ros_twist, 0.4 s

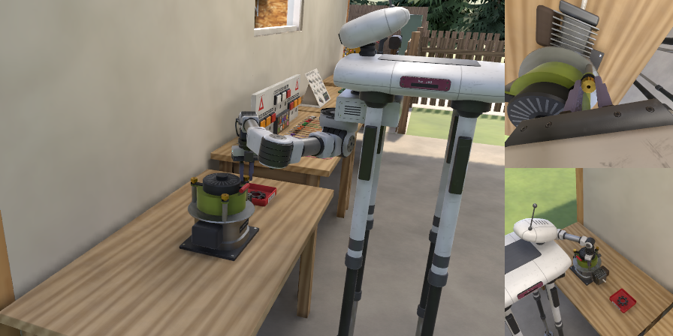R 565 39 231, 0 0 -100, -85 -53 -1, 23. Base. Camera -17 1576 850, 32 -89 -33, -94 -35 3

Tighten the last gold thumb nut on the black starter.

twist: {linear: {x: 0.000, y: 0.000, z: 0.000}, angular: {x: 0.00, y: 0.02, z: -2.22}}
gripper: {position: 0.012}
cmd_vel: {linear: {x: 0.000, y: 0.000}, angular: {z: 0.000}}
